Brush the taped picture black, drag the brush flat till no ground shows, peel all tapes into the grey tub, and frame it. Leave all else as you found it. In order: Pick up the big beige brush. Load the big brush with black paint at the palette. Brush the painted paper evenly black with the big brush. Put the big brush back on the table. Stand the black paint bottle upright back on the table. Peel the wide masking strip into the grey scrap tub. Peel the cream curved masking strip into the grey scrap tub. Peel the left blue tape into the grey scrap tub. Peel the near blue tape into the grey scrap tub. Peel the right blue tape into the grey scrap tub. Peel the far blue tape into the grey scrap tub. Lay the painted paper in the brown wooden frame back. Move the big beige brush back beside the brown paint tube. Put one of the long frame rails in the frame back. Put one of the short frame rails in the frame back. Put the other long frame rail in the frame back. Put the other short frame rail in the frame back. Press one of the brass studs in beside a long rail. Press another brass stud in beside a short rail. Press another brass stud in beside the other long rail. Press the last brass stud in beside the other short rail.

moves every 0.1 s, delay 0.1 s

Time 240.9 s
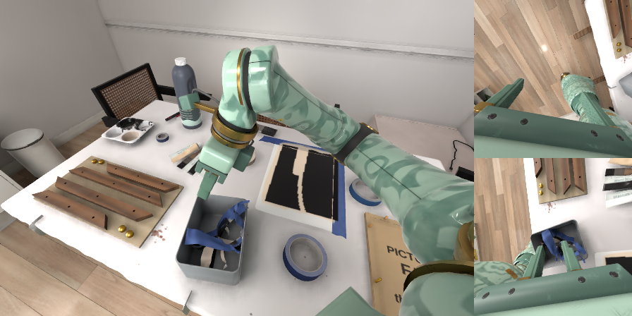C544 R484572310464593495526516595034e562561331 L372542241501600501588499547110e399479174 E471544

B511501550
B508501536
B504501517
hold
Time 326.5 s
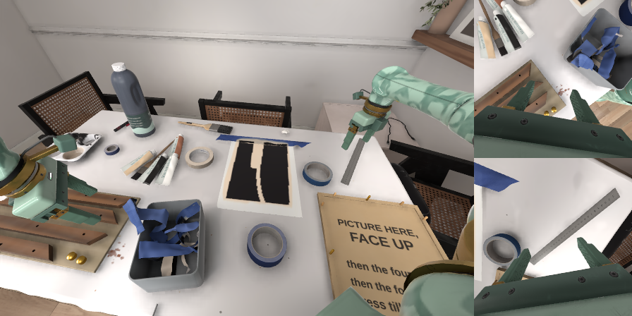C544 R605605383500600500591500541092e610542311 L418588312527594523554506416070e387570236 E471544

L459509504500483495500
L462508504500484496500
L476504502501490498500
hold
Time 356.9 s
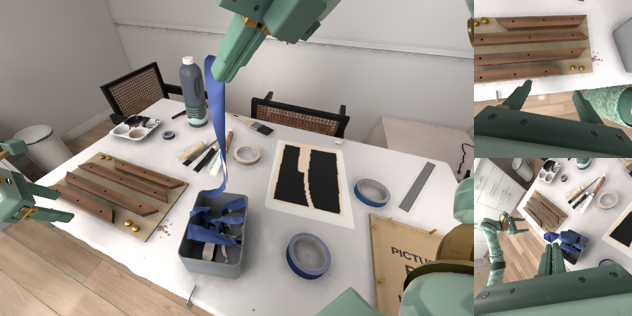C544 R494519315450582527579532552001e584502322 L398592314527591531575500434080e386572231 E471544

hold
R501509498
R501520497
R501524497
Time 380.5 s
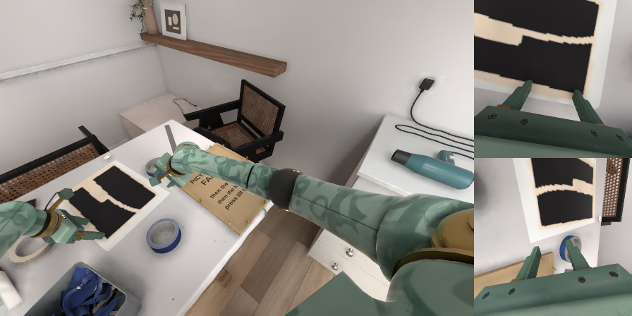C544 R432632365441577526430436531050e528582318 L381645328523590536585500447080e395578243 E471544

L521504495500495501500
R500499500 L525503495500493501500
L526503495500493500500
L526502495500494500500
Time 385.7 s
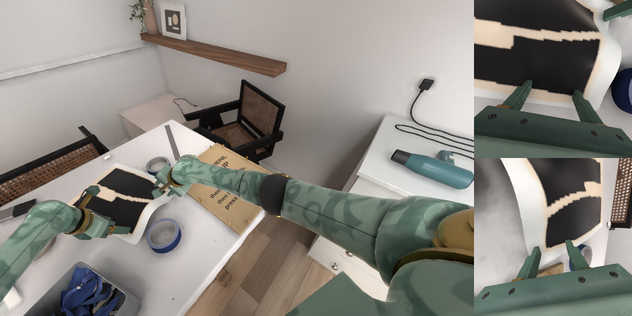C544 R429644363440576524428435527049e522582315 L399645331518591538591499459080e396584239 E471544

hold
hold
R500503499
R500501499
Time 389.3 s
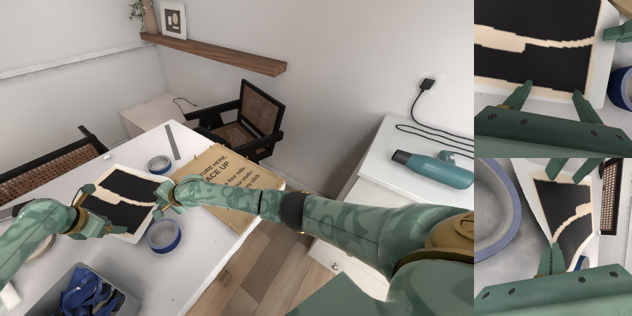C544 R430643348430567526437426523002e535592310 L399640328517591539592500460080e393582235 E471544

R493453501498500494500e491485512 L490471470500498500500e476487469
R494452502498500494500e488483511 L490472469500498500500
R495452501498500495500e488480513 L491472469500498499500
R497451500498500495500e489478514 L492474471500498499500
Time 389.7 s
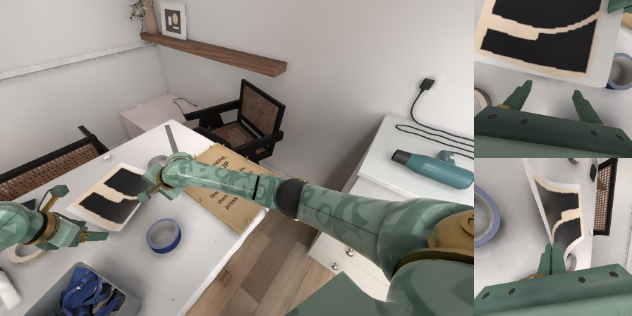C544 R428624349436573524432432526002e532586316 L395627316515591539593501463080e383577222 E471544

R501451498498500495500 L495484482
R503449498498499495500
R506448498498499496500
R508448496499500496500 L501499499
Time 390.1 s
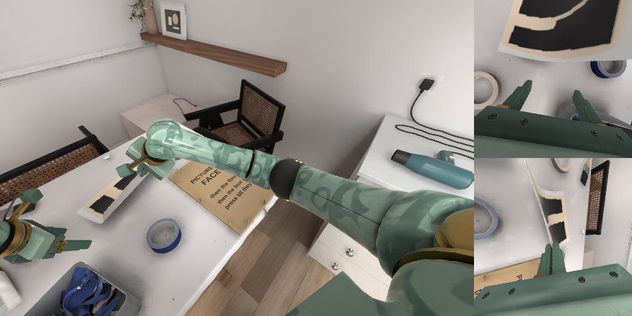C544 R428601349441578522427437528002e528576322 L392620308515591540594500465080e379573214 E471544

R510447495499500496500
R510447495498500496500
R510448496498500496500
R511449498498500496500
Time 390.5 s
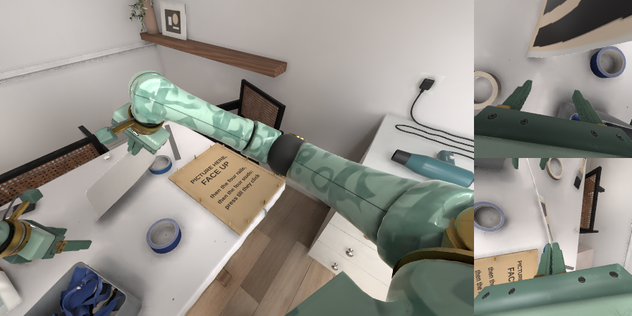C544 R431578348446581521424442529002e526563328 L393620308515591540593500464080e379573214 E471544

R518453504498501497500
R527460512499503497500
R535474523499505498500
R540488531499507499500e527495509
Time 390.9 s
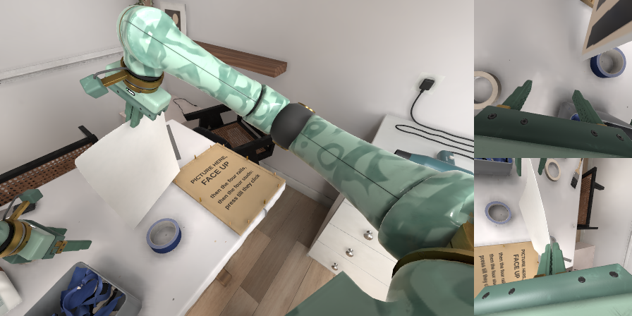C544 R439558350450584521422446532002e528549333 L393620308515591540593500464080e379573214 E471544

R542496534500508500500e530502507
R541499534500508500500e530502505
R542498535500508500500e530501504
R542499535500507499500
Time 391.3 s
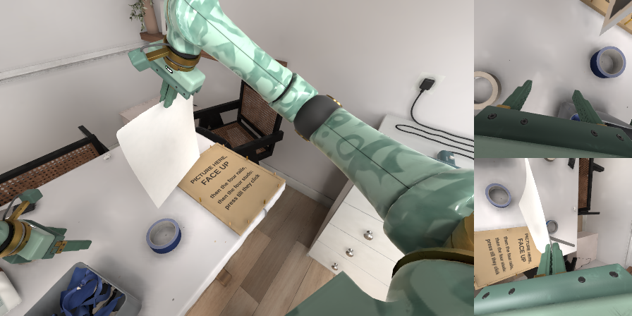C544 R457554364453585526426447541002e542548336 L393620308515591540593500464080e379573214 E471544

R542499534500507499500 L500500500
R542498534500508500500
R542498534500508500500
R539499532500508500500
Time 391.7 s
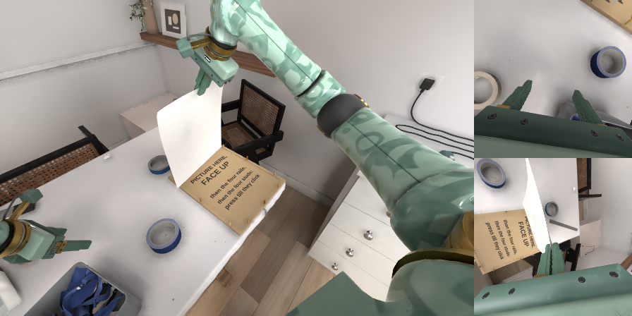C544 R476554380457585530431447549002e554547337 L393620308515591540593500464080e379573214 E471544

R524499519
hold
R500499500
R499499499
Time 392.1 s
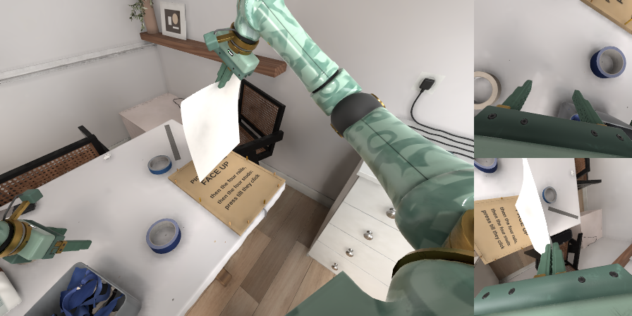C544 R487554389459585533434447554002e559547337 L392620308515591540593500464080e379573214 E471544

hold
hold
hold
hold
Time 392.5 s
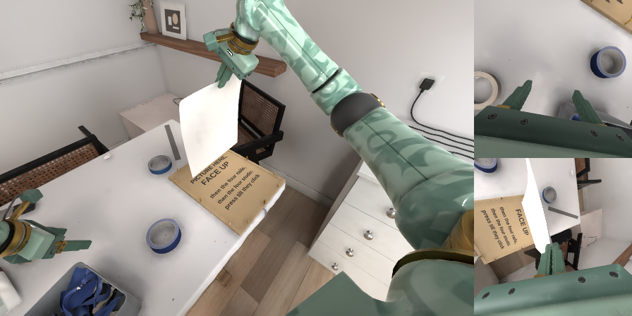C544 R487554389459585533434447554002e559547337 L392620308515591540593500464080e379573214 E471544

hold
hold
hold
hold
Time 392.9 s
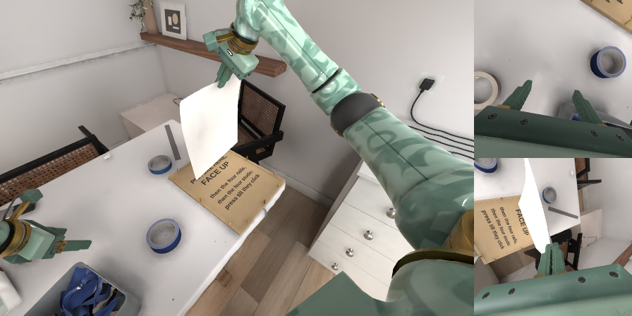C544 R487554389459585533434447554002e559547337 L393620308515591540593500464080e379573214 E471544

hold
hold
hold
hold
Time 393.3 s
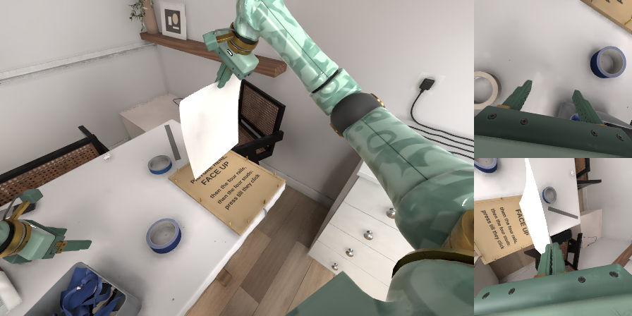C544 R487554389459585533434447554002e559547337 L393620308515591540593500464080e379573214 E471544

hold
hold
hold
hold
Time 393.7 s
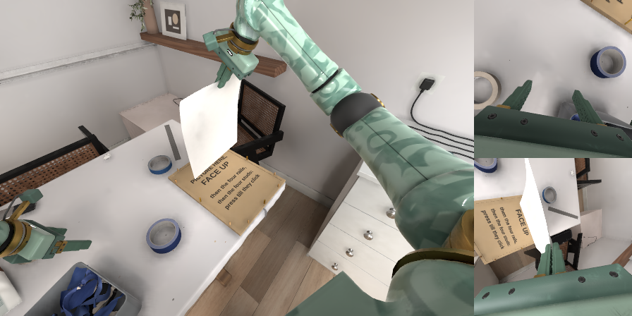C544 R487554389459585533434447554002e559547337 L393620308515591540593500464080e379573214 E471544

hold
hold
hold
hold
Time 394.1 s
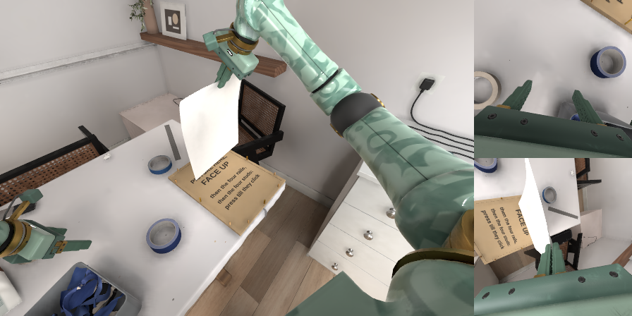C544 R487554389459585533434447554002e559547337 L393620308515591540593500464080e379573214 E471544

hold
hold
hold
R486503511499500501500
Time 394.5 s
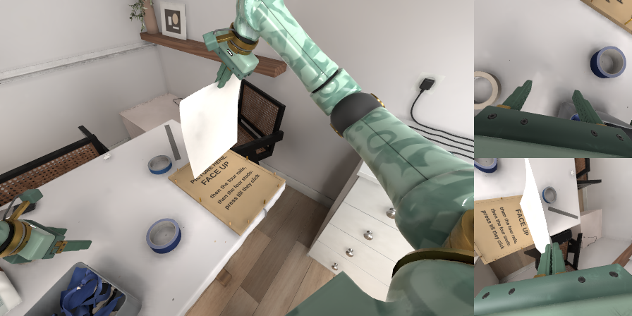C544 R487554389459585533434447554002e559547337 L393620308515591540593500464080e379573214 E471544

R472506522498499502500
R466508526497498503500
R468509525498498503500
R476514519499499502500
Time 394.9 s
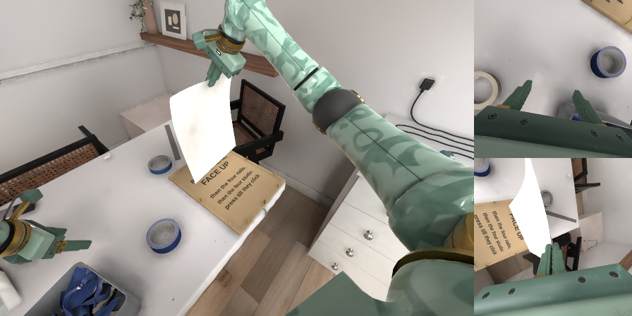C544 R477556396456585529434448554002e547545337 L393620308515591540593500465080e379573214 E471544

R486520511500499502500
R501522499
R515522489
R525519481
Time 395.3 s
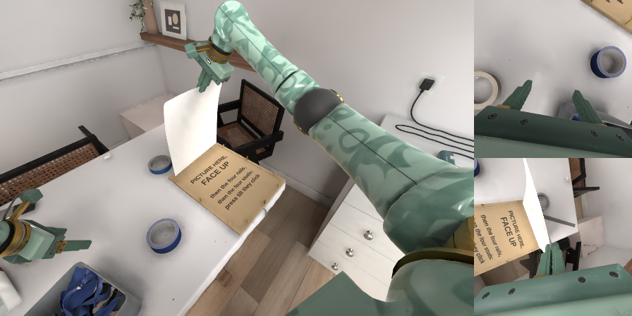C544 R471564401454584527434447554002e541546336 L393620308515591540593500464080e379573214 E471544

R530516476499500500500
R530516475499500500500
R529519476500500501500
R529521477501500502500
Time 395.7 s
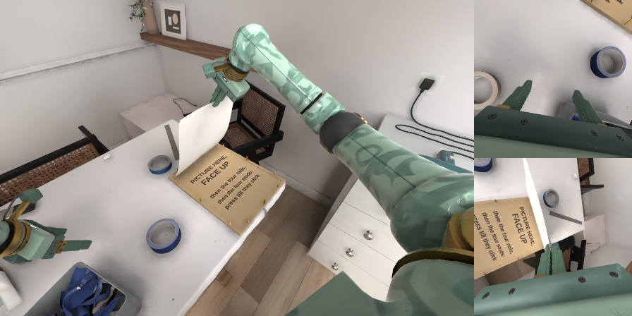C544 R483572392453584528435446553002e558558334 L392620308515591540593500464080e379573214 E471544

R528522477501500503500
R526525479502499503500e537521480
R524528481502499503500
R522529482503500504500
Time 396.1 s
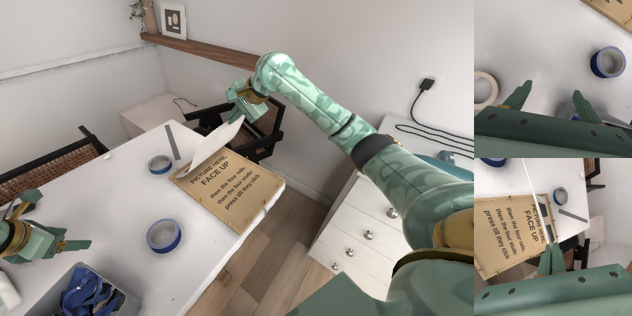C544 R496584381449581531437441551002e580569324 L392620308515591540593500464080e379573214 E471544

R521531483504500505500
R520532485504500505500
R519533486504501505500
R518533486504501506500
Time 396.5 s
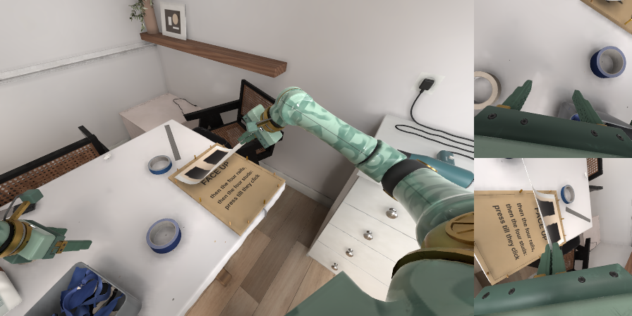C544 R504596375444576535441435548002e591574315 L392620308515591540593500464080e379573214 E471544

R517533486504500506500
R517534486505500506500e520512469
R516534487505500506500e516513468
R516535488505501506500
